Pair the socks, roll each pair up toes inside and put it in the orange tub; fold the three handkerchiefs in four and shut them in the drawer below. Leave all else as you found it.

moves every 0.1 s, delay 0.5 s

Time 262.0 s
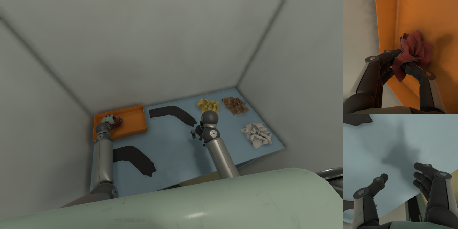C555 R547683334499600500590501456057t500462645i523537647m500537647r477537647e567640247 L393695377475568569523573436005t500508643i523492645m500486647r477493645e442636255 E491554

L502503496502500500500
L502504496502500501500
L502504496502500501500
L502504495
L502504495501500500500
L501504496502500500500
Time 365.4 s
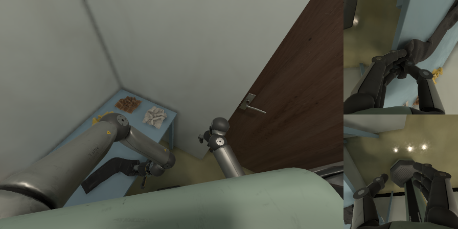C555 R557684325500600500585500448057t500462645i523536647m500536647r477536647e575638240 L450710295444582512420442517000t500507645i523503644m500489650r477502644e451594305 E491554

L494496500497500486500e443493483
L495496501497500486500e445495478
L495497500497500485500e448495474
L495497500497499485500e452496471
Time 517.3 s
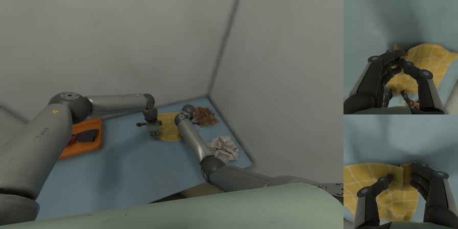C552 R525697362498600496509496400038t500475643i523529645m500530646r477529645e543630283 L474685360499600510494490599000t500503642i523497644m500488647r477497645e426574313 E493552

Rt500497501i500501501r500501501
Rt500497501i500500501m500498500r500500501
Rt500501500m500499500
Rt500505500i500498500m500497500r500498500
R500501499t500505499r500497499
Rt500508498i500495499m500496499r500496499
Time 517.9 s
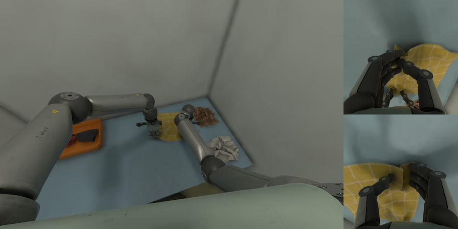C552 R525697362498600496509497400032t500477644i523525646m500527646r477525646e543630284 L474685360499600510494490599000t500503642i523497644m500488647r477497645e426574313 E493552

R501501499t500508498i500495499m500495499r500495499
Rt500507498i500495499m500495499
Rt500506499i500496500m500496500r500496500
Rt500503500m500497500
R500501499t500500501
Rt500498501i500499501
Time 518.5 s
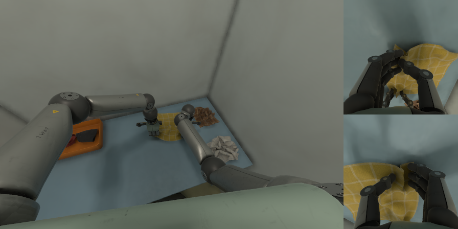C552 R525697362498600496509496400025t500482643i523523646m500524646r477523646e543630284 L474685360499600510494490599000t500503642i523497644m500488647r477497645e426574313 E493552

Rt500497502i500500501m500500501
hold
Rt500496502i500501501r500501501
Rt500495502i500500501m500499501r500499501
Rt500499501i500501501m500500501r500500501
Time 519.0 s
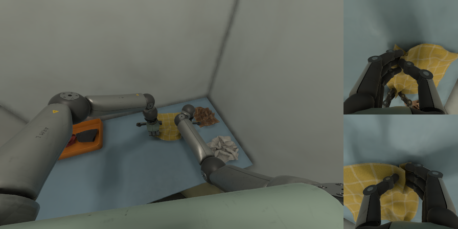C552 R525697362498600496509496400014t500487642i523518645m500519645r477518646e543630283 L474685360499600510494490599000t500503642i523497644m500488647r477497645e426574313 E493552

Rt500504499i500499500m500498499r500497499
Rt500506498i500498499m500497499r500497498
R501501499t500508497i500496499m500496499r500496498
Rm500496499r500497499
Rt500505499i500497500r500497500
R500501499
Ri500498500m500498500r500498500
Rt500502499m500498500r500498499
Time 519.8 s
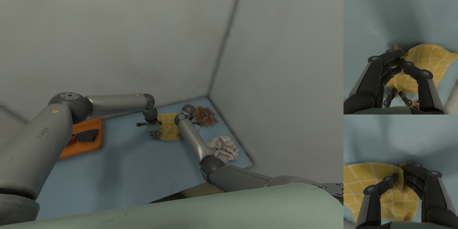C552 R525697363498600496509497400013t500487643i523517645m500518646r477517646e543630284 L474685360499600510494490599000t500503642i523497644m500488647r477497645e426574313 E493552

Rt500502499i500498500m500497500
R500501499r500498500
Rt500502500
Ri500499501
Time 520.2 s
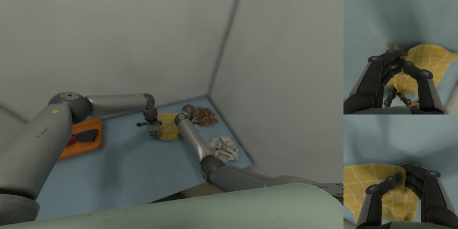C552 R525697363498600496509497400003t500493641i523514644m500514645r477513645e543630284 L474685360499600510494490599000t500503642i523497644m500488647r477497645e426574313 E493552

Rr500499500
Rt500502500m500498500r500499500
R501502498t500503499i500499500r500498500
Rm500497500
R500501498i500499500
Rt500503499
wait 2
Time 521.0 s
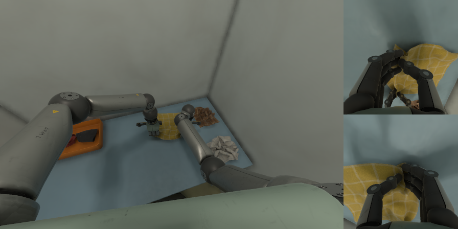C552 R525697363498600496509497400000t500495642i523510644m500512645r477510645e543630284 L474685360499600510494490599000t500503642i523497644m500488647r477497645e426574313 E493552

Rt500504499m500497500r500499500
hold
Ri500499501
R501501498i500498500m500496499
R502497498503500500500r500499500 L500498499501499500500
R502492498505499500500t500504498m500495499 L499497498502498500500
R503484498508498500500 L499495496502497500500
R504479498510498501500t500505498i500499500r500499500 L498492495503496500500
R504476497511499501500 L499489495505497501500
R504475497510499501500 L499486495507498501500
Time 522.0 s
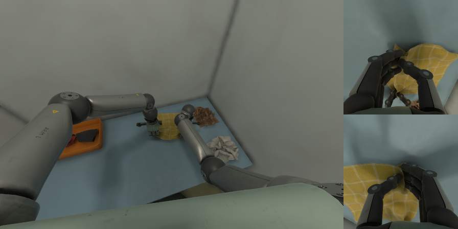C552 R525697362498600497509497400000t500495642i523509645m500512646r477508645e543630283 L474685360499600510494490599000t500503642i523497644m500488647r477497645e426574313 E493552

R504475497509499501500i500499500m500494498r500499500 L500481495508499501500
R504475498509500501500 L500477495509500501500
R503475498509501501500 L500475495509500501500
R501475496509500501500 L500476494509500501500
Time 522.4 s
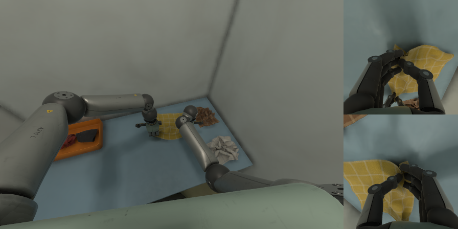C552 R526690362497599510511510401000t500496642i523508645m500513646r477507645e547633278 L473683359499599514489486598000t500503642i523497644m500488647r477497645e423573312 E493552

R501475494510500501500t500505498 L500476494510500501500
R501475494512500502500 L500476493512500501500
R500475492512500502500 L500475493512500502500
R499475491512501501500m500493498r500499500 L500475492512500502500
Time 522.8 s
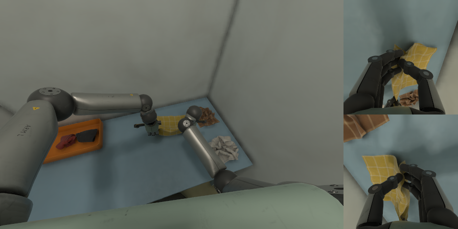C552 R527679362495597524511524404000t500496642i523507645m500513646r477506645e555636273 L473674357497596526488474596000t500503642i523497644m500488647r477497645e417569312 E493552

R501476491512501501500i500499500 L501476492512500501500e501488501
R501476490511500502500e509503481 L502477491511500502500
R501476490511500502500t500505498e506503479 L502477491511500502500i500501500
R502476490511500501500e503502479 L502477490512499502500m500507498e514487505
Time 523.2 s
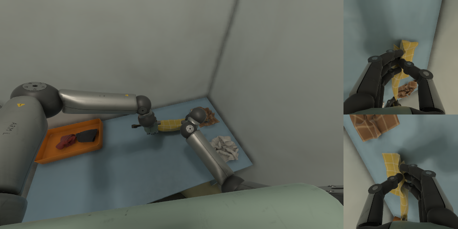C552 R528670361494593537511538408000t500496642i523507645m500513646r477506645e562637268 L473665355496592540489460591000t500503642i523497644m500488647r477497645e412563311 E493552

R502478488511500501500e501503478 L502478488511499502500t500496499e523481508
R502477488512501501500t500506498e499503474 L503478488511500501500e530477508
R502480488511501501500m500492498e499503475 L502481488510500501500t500496498r500501500e533478507
R501482489509500501500i500499500 L502483489509500501500t500495498i500501500m500508497e536480506
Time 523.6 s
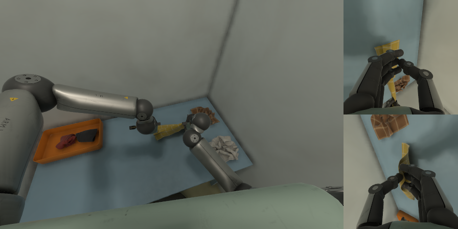C552 R528658357491583555509555417000t500496642i523506645m500513647r477506645e569639262 L473653352493582557490443581000t500503642i523497644m500490647r477497645e413558312 E493552

R500487491506500501500t500506497r500499499 L502488492507500501500t500501501i500498501m500505498r500498501e537481504
R500490494505500501500m500491497r500498499 L501491494504499501500t500502501i500497501m500504498r500497501e533479501
Ri500499500 L500495497502499501500t500503501i500497501m500504499e519487500
hold
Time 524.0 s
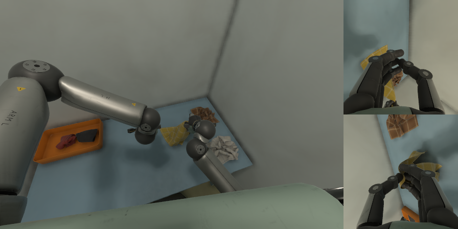C552 R529648353491572568508569428000t500497643i523506645m500513647r477506645e571640252 L474644348492571570491430571000t500502642i523498644m500490647r477497645e422551315 E493552

Rr500499500 Lt500501500
Lt500499500
L499499498t500499500
hold
